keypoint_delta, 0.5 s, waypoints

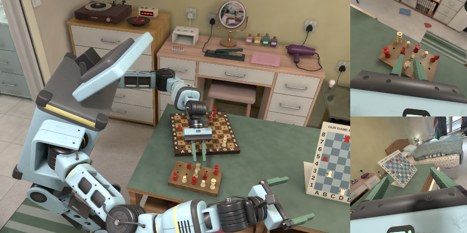R 357 680 527, 93 8 35, 34 15 -93, 110. L 115 839 834, 7 61 -79, -100 1 -8, 26. Base. Camera 1848, 1 60 80, 100 -2 0

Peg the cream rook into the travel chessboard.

R500500500 L499528500498500500498501499
